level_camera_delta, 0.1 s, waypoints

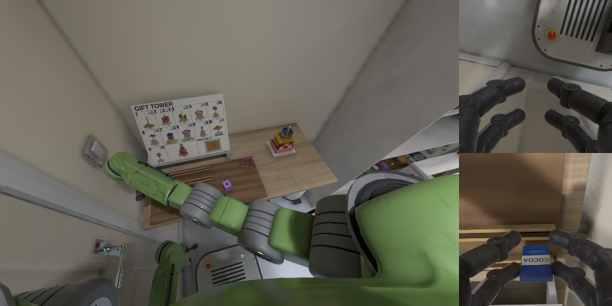R -360 673 306, -4 98 17, -97 0 -24, 26, tips 18 -21 146, 18 21 147, -18 23 147, -18 -23 147. L -223 930 40, 0 100 0, 43 0 -90, 21, tips 18 18 146, 18 -18 147, -18 -18 147, -18 18 147. Base. Head -14 53. Camera 1620, 0 80 60, 100 0 0

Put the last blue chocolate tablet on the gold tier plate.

R558491524500500500501t500500500i500500500m500493498r500506498 L501500500500500500501t500501500i500500500m500500500r500500500 B499500500 E503500
